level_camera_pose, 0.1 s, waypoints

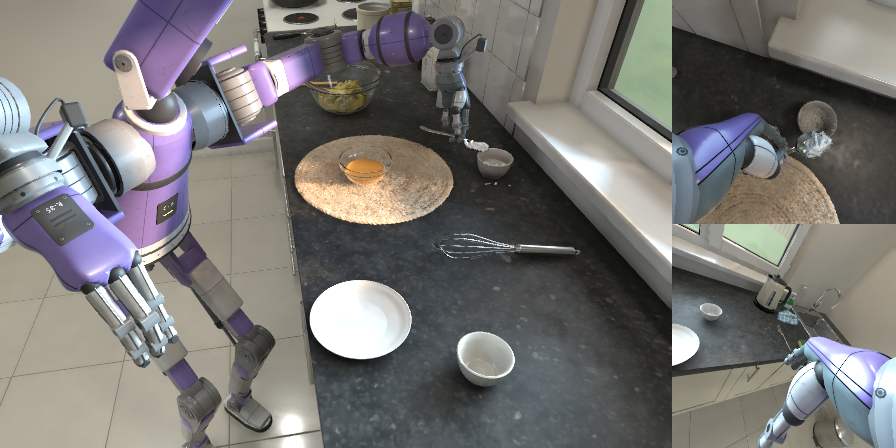R -220 375 332, 0 100 0, 81 0 -59, 96, tips 15 -12 123, 21 106 124, 4 106 125, -13 107 122. L 261 556 1020, -20 66 -72, -46 -71 -53, 0, tips 20 -64 113, 24 -73 126, 6 -69 126, -10 -40 66. Camera 654, -1 63 78, 100 2 0
R445594333500600500581500441096t500500500i500500500m500500500r500500500 L565639505480566428454429447000t500500500i500500500m500500500r500500500

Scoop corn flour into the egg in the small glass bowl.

L547637505480568429454430446000t500495496i499507499m501501500
